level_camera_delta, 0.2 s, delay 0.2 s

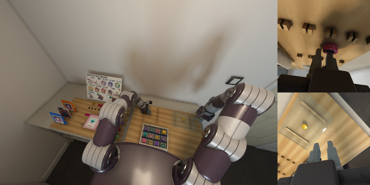R 464 685 330, 0 100 1, 61 0 -79, 20. L 108 843 481, 56 82 -12, 22 -1 98, 14. Base. Camera 1709, 0 74 67, 100 0 0

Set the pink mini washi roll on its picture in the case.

R500500500 L500500500500499500496 B500500500
